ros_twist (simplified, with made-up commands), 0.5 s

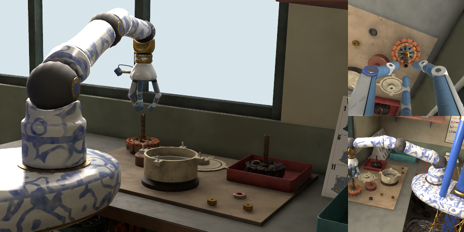R 563 401 173, 0 0 -100, 99 17 0, 34, tips 0 -25 146, 21 13 147, -22 13 146. Base. Camera -406 -1039 473, 60 78 -19, 80 -60 3

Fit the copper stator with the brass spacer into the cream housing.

twist: {linear: {x: 0.002, y: 0.000, z: -0.069}, angular: {x: 0.00, y: 0.00, z: 0.00}}
gripper: {position: 0.034}
thumb: {thumb_x: 0.000, thumb_y: 0.000, thumb_z: 0.000}
index: {index_x: 0.000, index_y: 0.000, index_z: 0.000}
middle: {middle_x: 0.000, middle_y: 0.000, middle_z: 0.000}
cmd_vel: {linear: {x: 0.000, y: 0.000}, angular: {z: 0.000}}
